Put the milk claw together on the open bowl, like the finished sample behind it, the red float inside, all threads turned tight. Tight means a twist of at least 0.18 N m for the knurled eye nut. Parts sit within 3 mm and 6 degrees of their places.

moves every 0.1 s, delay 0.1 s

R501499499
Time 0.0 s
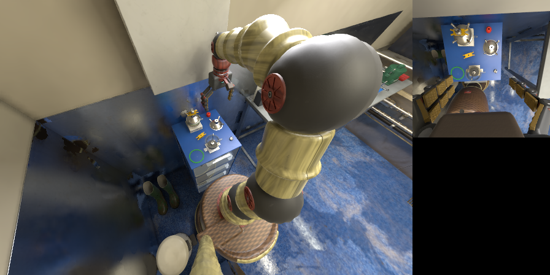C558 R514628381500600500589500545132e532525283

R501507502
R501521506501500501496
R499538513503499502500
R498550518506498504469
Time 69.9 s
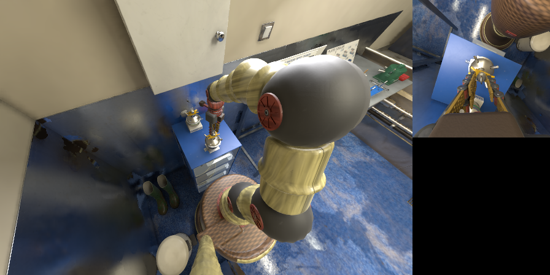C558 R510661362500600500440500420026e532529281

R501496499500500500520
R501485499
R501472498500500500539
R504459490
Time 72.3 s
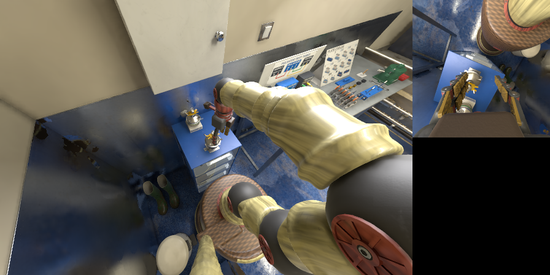C558 R516641339501600500440501420070e540527248

hold
hold
hold
hold
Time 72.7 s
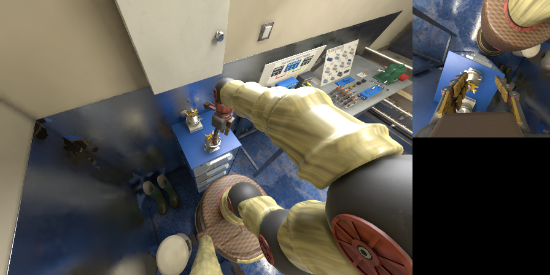C558 R516641339501600500440500420070e540527248

done
